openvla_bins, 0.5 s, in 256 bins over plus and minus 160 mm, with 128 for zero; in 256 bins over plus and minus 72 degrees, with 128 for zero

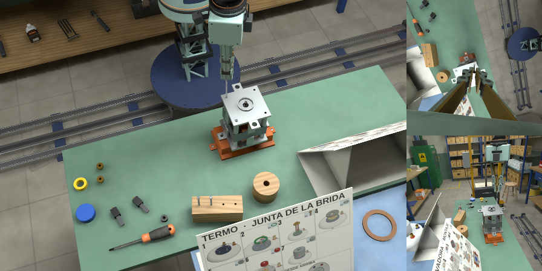R 68 -183 1251, 4 53 85, 14 -84 52, 7. Base. Camera 1286, -3 -53 -85

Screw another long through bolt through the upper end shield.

129 146 157 128 128 128 0 128 128 128
